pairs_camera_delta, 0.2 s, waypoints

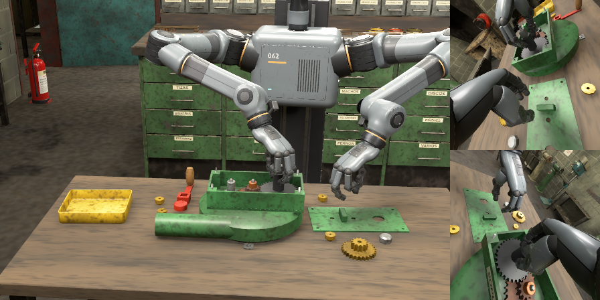R 142 68 1503, 0 93 38, 63 29 -72, 25, tips 17 25 124, 25 67 125, 6 66 125, -13 41 66. L 323 108 1500, 5 92 39, 89 -22 40, 32, tips 16 -22 123, 26 -71 125, 6 -71 124, -13 -40 66. Base. Camera 763, 0 -93 -38

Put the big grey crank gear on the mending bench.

R: position x=+0 y=-1 z=+0 rotation rx=+0.3 ry=+0.5 rz=+0.2 grip=-1 thumb thumb_x=+0 thumb_y=+2 thumb_z=+0 index index_x=+0 index_y=+1 index_z=+0 middle middle_x=+0 middle_y=+0 middle_z=+0 ring ring_x=+0 ring_y=+0 ring_z=+0 | L: position x=+0 y=-15 z=-17 rotation rx=-0.5 ry=-18.6 rz=-6.0 grip=+1 thumb thumb_x=+0 thumb_y=+0 thumb_z=+0 index index_x=+0 index_y=+0 index_z=+0 middle middle_x=+0 middle_y=+0 middle_z=+0 ring ring_x=+0 ring_y=-1 ring_z=-1 | base forward=+0 left=+0 turn_left=+0.0
